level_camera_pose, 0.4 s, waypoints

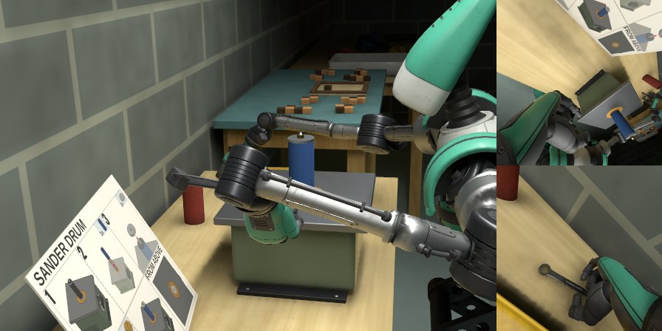R -60 630 1814, 1 100 1, -100 0 4, 15, tips 17 26 106, 17 70 107, 6 43 74, -9 41 64, -21 38 59. L 32 355 944, 33 0 94, -1 -100 1, 19, tips 15 -23 124, 15 -71 125, 6 -44 74, -10 -40 66, -21 -39 60. Base. Camera 633, -1 30 95, 100 4 0
R485657704501600501400500504015t500500500i500500500m500500500r500500500l500500500 L508589486533500594499400501019t500500500i500500500m500500500r500500500l500500500 B500500500

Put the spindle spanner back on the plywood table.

R485640703502600500400502504014i500498500m500500501r500500501 L508589486533500594500400500019m500500499
